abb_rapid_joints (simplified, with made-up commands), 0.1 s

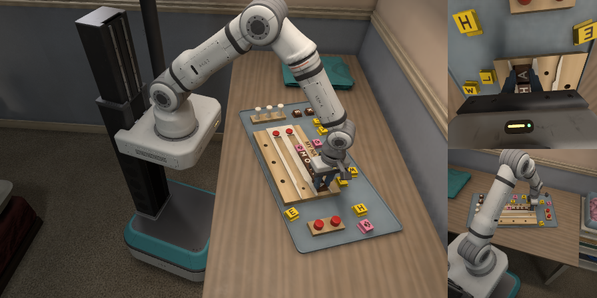R joints 3 41 102 0 37 53, 606 -27 49, 0 0 -100, -83 -56 0, 27. Torso joints 479. Base. Camera 512 -708 826, -25 66 -71, 93 36 1
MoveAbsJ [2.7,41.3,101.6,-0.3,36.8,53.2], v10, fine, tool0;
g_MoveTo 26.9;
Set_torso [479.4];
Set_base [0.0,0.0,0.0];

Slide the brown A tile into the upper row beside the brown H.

MoveAbsJ [0.7,40.1,104.4,-0.1,35.3,55.0], v150, fine, tool0;
g_MoveTo 18.8;
Set_base [0.2,0.0,0.0];
